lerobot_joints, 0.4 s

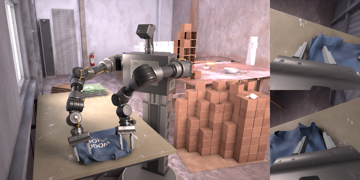R joints 87 11 -126 59 -24 19 -76, 695 -71 824, 22 47 -85, 77 -62 -14, 54. L joints 95 -13 -132 96 -72 -16 75, 508 79 825, 40 31 -86, 77 -62 14, 53. Torso joints 737. Base. Camera 1423 632 1467, -84 -46 -27, -48 88 0
{"right_j1.pos": 86.7, "right_j2.pos": 11.1, "right_j3.pos": -125.9, "right_j4.pos": 58.7, "right_j5.pos": -23.6, "right_j6.pos": 18.8, "right_j7.pos": -76.3, "right_grip.pos": 49, "left_j1.pos": 95.1, "left_j2.pos": -13.2, "left_j3.pos": -132.3, "left_j4.pos": 96.3, "left_j5.pos": -72.3, "left_j6.pos": -16.1, "left_j7.pos": 74.9, "left_grip.pos": 48, "t1.pos": 737.0, "forward.pos": 0.0, "left.pos": 0.0, "turn_left.pos": 0.0}

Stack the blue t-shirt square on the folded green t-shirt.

{"right_j1.pos": 85.7, "right_j2.pos": 10.7, "right_j3.pos": -126.1, "right_j4.pos": 57.3, "right_j5.pos": -23.2, "right_j6.pos": 19.2, "right_j7.pos": -76.7, "right_grip.pos": 49, "left_j1.pos": 94.4, "left_j2.pos": -13.4, "left_j3.pos": -132.8, "left_j4.pos": 95.6, "left_j5.pos": -72.2, "left_j6.pos": -16.5, "left_j7.pos": 74.8, "left_grip.pos": 48, "t1.pos": 736.9, "forward.pos": 0.0, "left.pos": 0.0, "turn_left.pos": 0.0}
